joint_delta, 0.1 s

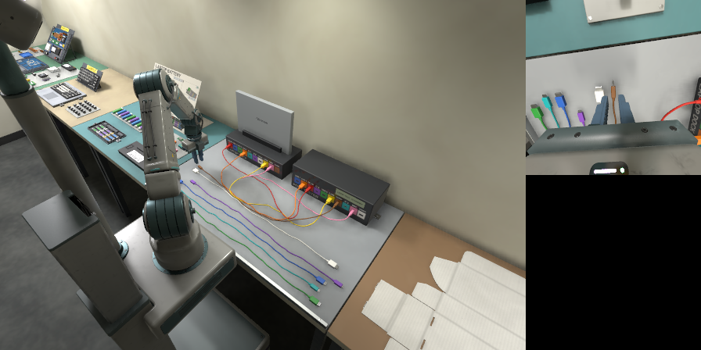R joints -54 48 -13 93 15 41 -53, 454 390 53, 0 -1 -100, 100 -7 0, 18. Torso joints 542. Base. Camera -180 -532 890, 58 49 -66, 64 -77 -1

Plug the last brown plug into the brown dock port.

R502524503503512474520500 B500500500
